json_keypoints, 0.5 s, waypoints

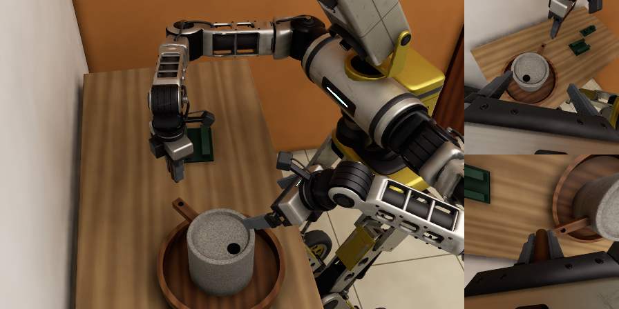R 474 -87 182, -1 2 -100, -7 100 2, 23. L 386 159 287, 31 -62 -72, -90 -44 -2, 110. Base. Camera 755 687 1091, -33 -60 -72, -88 48 0
{"right": {"points": [475.2, -89.4, 302.0, 475.3, -108.9, 181.6, 472.1, -65.8, 182.4]}, "left": {"points": [348.1, 233.4, 372.7, 327.5, 130.4, 285.6, 444.3, 187.3, 287.7]}, "base": [0.0, 0.0, 0.000]}

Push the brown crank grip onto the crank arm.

{"right": {"points": [490.1, -38.6, 296.0, 491.9, -45.7, 175.8, 487.1, -26.3, 176.3]}, "left": {"points": [348.1, 233.6, 372.8, 327.4, 130.5, 285.7, 444.3, 187.4, 287.7]}, "base": [0.1, -0.2, 0.000]}
